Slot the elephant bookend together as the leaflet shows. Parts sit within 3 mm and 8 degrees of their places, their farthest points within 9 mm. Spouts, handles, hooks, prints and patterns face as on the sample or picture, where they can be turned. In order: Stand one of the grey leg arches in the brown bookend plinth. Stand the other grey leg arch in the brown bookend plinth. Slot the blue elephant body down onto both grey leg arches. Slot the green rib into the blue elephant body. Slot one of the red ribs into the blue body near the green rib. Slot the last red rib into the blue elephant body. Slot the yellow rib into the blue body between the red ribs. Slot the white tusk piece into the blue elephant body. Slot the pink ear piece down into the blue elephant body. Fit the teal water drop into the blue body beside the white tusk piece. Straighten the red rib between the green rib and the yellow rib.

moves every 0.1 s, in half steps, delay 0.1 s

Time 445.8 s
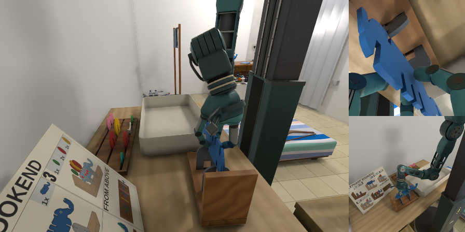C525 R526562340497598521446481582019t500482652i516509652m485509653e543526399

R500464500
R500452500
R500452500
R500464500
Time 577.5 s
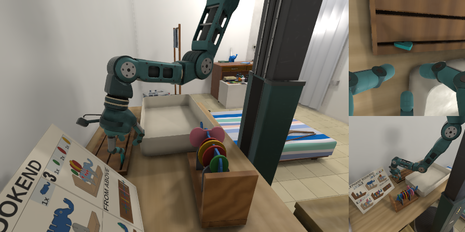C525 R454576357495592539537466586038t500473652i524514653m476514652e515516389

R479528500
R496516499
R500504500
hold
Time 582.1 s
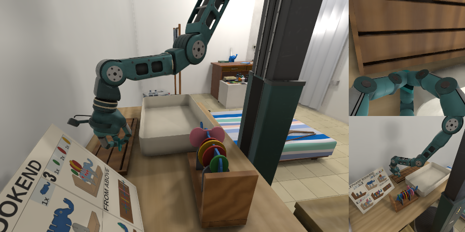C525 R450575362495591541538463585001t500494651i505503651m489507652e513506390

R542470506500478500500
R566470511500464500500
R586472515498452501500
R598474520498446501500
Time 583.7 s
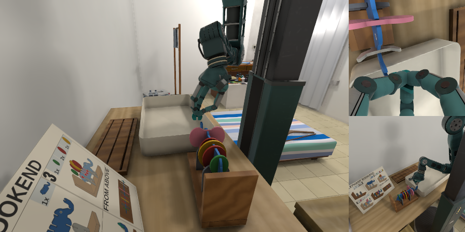C525 R522555374459591495420467551001t500494651i505503651m489507652e565514439

R513508502500492500500
hold
hold
hold
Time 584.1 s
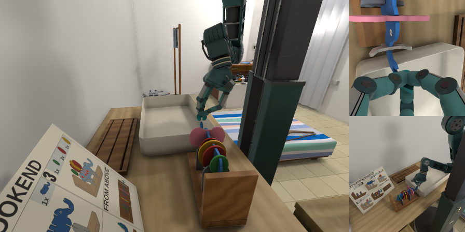C525 R523556375459591494419467548001t500494651i505503651m489507652e566513441

R502502501502498499500
R502506501
R501510502
R500512500
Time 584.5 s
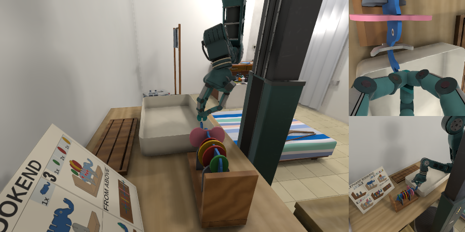C525 R524557375460591494418467547001t500494651i505503651m489507652e566513441

R500512500
R500510500
R500508500
R500508500
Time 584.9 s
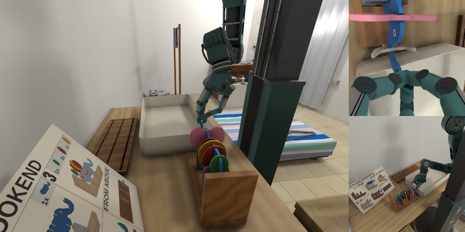C525 R524559375459591494418467547001t500494651i505503651m489507652e566513442

hold
hold
hold
R499500498498500499500
R500500500496500499500
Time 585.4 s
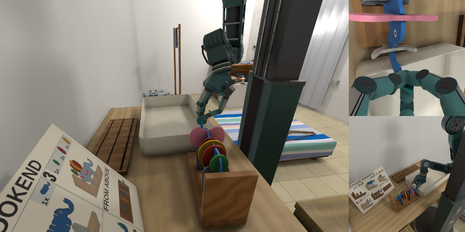C525 R524560375460591494418467547001t500494651i505503651m489507652e566513442

R500500500494500500500
R500502500494500500500
R500508500496502499500
R502514499
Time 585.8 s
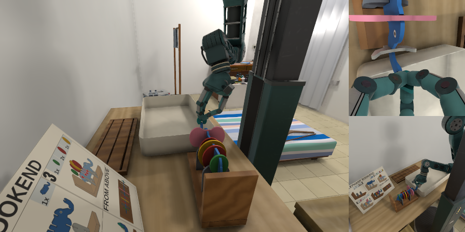C525 R524560375460591491418469549001t500494651i505503651m489507652e569512443

R501512498
hold
hold
R500502500498500501500
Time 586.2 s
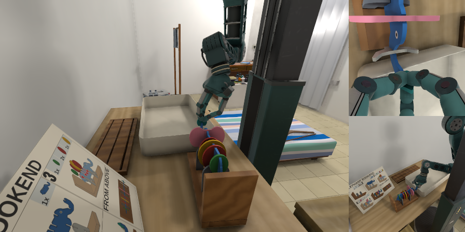C525 R524561375460591491418469549001t500494651i505503651m489507652e569512443

R498504499
R499510498
R499516498
hold
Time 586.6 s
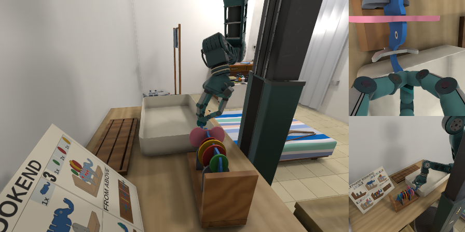C525 R524563375460591490418469549001t500494651i505503651m489507652e569512444

R499506498
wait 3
R500504500
R500508500
R501512498
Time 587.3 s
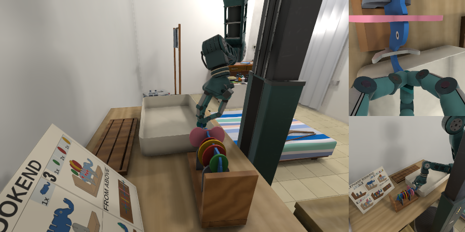C525 R524563375460591490419469549001t500494651i505503651m489507652e569511444

R501512498
R501510498499498498500m528484479
R499508496
R499504496499500498500
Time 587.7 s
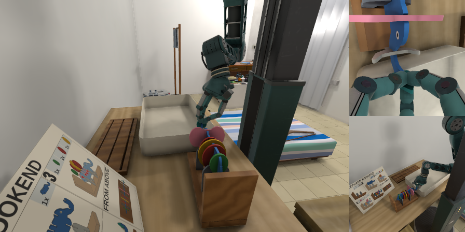C525 R524563375459591489418469549001t500494651i505503651m489507652e570511444

hold
hold
Rt500520486
Rt500513491i482490486m521488486
Rt500500498i497498496m507496496
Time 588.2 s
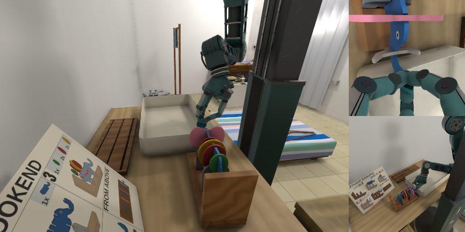C525 R524563375460591489418470549001t500493651i505503651m489507652e570511444

Rt500490501i509505501m497502500
Rt500490501i510506501m496502500
Rt500491502i509505502m496502501
Ri506503501
Ri502501501m499501501
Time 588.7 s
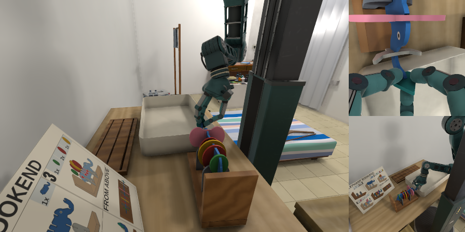C525 R524564375460591489418470549018t500483652i515508652m485509652e570511444

R500496500
R500484500
R500470500m501500500
R500464500
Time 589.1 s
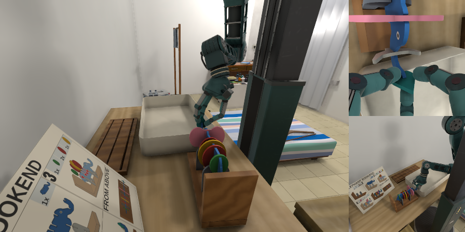C525 R524562375460591489418470549020t500482653i516509653m484509653e570512443

R500466500
R500480500
hold
R500500500
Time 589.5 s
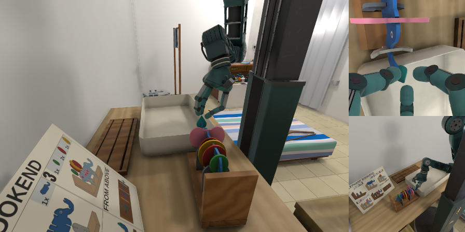C525 R524556375460591489418470549019t500482653i516509653m484509653e569512443

hold
Rt500504500i497498500m503498500
R498498501500506494500t500506500i495497500m505497500
R498496501500514487500
R496496501501522477500t500506500i495497500m505497500
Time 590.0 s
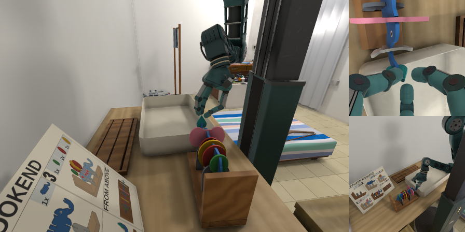C525 R524556375464593491419474553011t500487653i512507653m488507653e569513440

R494498502503530470500t500506500i495497500m505497500
R494498502502536466500t500506500i495497500m505497500
R494500502502536464500t500505499i494497499m506497499
R493500504502536464500t500504498i494497497m506497497
